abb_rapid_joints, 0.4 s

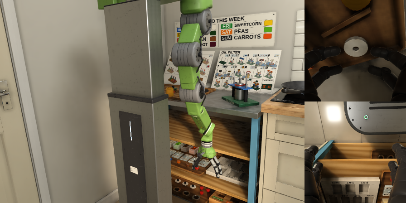R joints -7 -39 44 41 14 -53 -69, 211 -180 514, 0 0 -100, 0 100 0, 126, tips 18 -74 147, 18 74 147, -18 74 147, -18 -74 147. L joints 44 -11 53 70 32 -113 -39, 416 548 874, 18 29 -94, -86 51 0, 47, tips 18 31 131, 18 -31 131, -18 -30 130, -18 31 131. Torso joints 715. Base. Camera -904 -747 1247, 74 62 -25, 63 -77 -6
T_ROB_R: MoveAbsJ [-7.5,-39.5,43.6,41.0,13.8,-52.6,-68.6], vmax, fine, tool0;
T_ROB_R: g_MoveTo 126.1;
T_ROB_R: Set_thumb [18.4,-73.9,146.7];
T_ROB_R: Set_index [18.4,73.7,146.7];
T_ROB_R: Set_middle [-18.4,73.7,146.7];
T_ROB_R: Set_ring [-18.4,-73.7,146.7];
T_ROB_L: MoveAbsJ [43.6,-11.4,52.7,70.0,31.9,-112.6,-38.6], vmax, fine, tool0;
T_ROB_L: g_MoveTo 46.7;
T_ROB_L: Set_thumb [18.4,31.3,130.9];
T_ROB_L: Set_index [18.4,-31.3,130.7];
T_ROB_L: Set_middle [-18.4,-30.2,130.2];
T_ROB_L: Set_ring [-18.4,30.8,130.6];
Set_torso [715.0];
Set_base [0.0,0.0,0.0];

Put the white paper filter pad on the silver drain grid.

T_ROB_R: Set_index [18.4,73.6,146.7];
T_ROB_L: g_MoveTo 35.3;
T_ROB_L: Set_thumb [18.4,25.6,130.0];
T_ROB_L: Set_index [18.4,-25.3,129.7];
T_ROB_L: Set_middle [-18.4,-25.1,129.9];
T_ROB_L: Set_ring [-18.4,25.3,129.6];
Set_base [0.1,0.0,0.0];
